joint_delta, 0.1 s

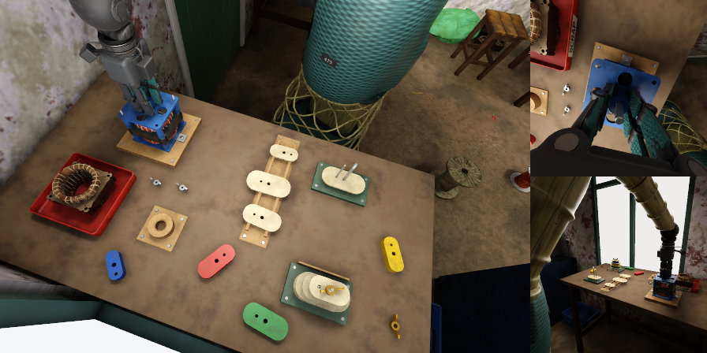R joints 151 5 11 94 -12 -58 80, 770 -174 141, 0 0 -100, -92 -40 0, 27. Torso joints 407. Camera 938 293 642, -38 -23 -89, -66 75 9

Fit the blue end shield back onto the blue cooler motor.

R500500500500500500500529
